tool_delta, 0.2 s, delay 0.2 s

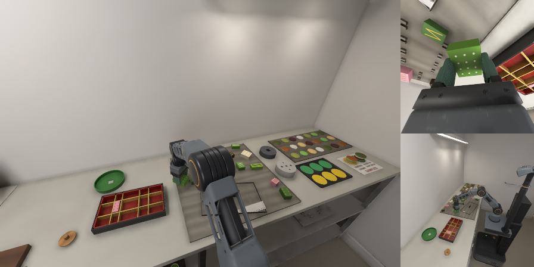R -102 603 563, 0 100 0, -45 0 -89, 54. Base. Head -18 31. Camera 691, 0 51 86, 100 0 0

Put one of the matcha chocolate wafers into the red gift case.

R425598499500500460498 B500500500
